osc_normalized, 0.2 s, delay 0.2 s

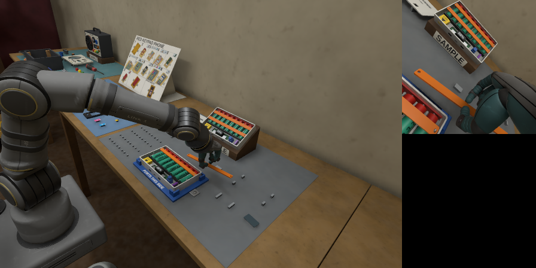R 474 -206 55, 1 2 -100, 100 -3 1, 3, tips 14 27 90, 16 47 92, 5 38 54. Base. Camera 51 -585 508, 60 61 -52, 73 -68 6

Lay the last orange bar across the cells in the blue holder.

[-0.144, 0.196, -0.019, 0.008, -0.005, -0.017, 1.00, 0.000, 0.000, 0.000, 0.000, 0.000, 0.000, 0.000, 0.000, 0.000, 0.000, 0.000, 0.000]
